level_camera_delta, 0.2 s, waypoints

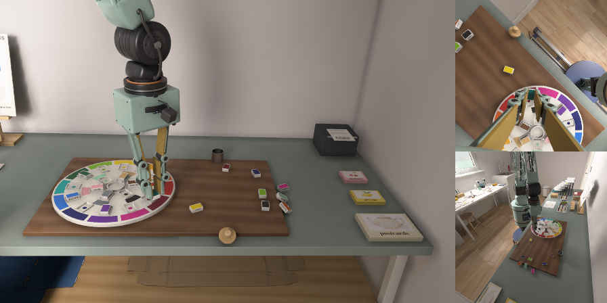R -156 485 768, 2 100 0, -77 1 -64, 18. Base. Camera 566, 2 45 89, 100 -5 0

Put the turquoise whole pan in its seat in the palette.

R457501515501481502494 B500500500
